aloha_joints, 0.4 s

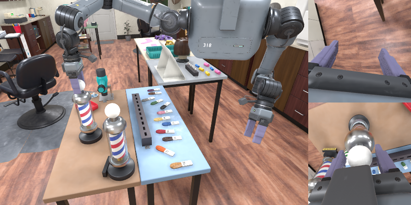R joints 10 112 -24 100 -73 18 169, 326 -615 286, 0 0 -100, -95 -30 0, 71. L joints -30 3 -18 139 13 -82 93, 326 137 118, 42 -20 -88, -90 -5 -42, 94. Torso joints 538. Camera 1006 -120 641, -85 -19 -50, -21 98 -2
[-0.522, 0.057, -0.313, 2.433, 0.221, -1.431, 1.622, 1.00, 0.178, 1.946, -0.421, 1.750, -1.281, 0.322, 2.948, 0.75, 0.538]

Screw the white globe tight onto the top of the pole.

[-0.522, 0.057, -0.313, 2.433, 0.221, -1.432, 1.622, 1.00, 0.144, 1.981, -0.427, 1.760, -1.232, 0.347, 2.564, 0.75, 0.538]
